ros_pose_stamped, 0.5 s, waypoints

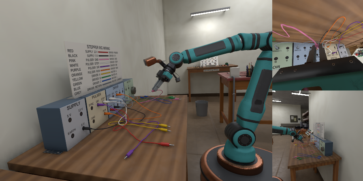R 490 296 128, 43 55 -72, -79 62 0, 11. Camera 3 1161 310, 58 -80 -18, -81 -57 -9
pose: {position: {x: 0.4897, y: 0.2960, z: 0.1283}, orientation: {x: -0.406, y: 0.834, z: 0.165, w: 0.337}}
gripper: {position: 0.0110}

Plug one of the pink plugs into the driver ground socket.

pose: {position: {x: 0.5435, y: 0.3585, z: 0.1083}, orientation: {x: -0.217, y: 0.890, z: 0.094, w: 0.389}}
gripper: {position: 0.0053}
